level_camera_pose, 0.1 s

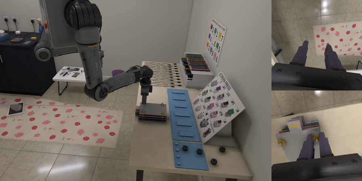R 79 740 1098, 0 100 0, 7 0 100, 18. L -266 641 1407, 2 100 0, -93 2 36, 44. Base. Camera 828, 2 52 86, 100 -3 0
R520685525500600500507500600018 L433660602502600500407502536044 B500500500

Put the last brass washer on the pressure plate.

R520686525500600500507500600012 L434660602
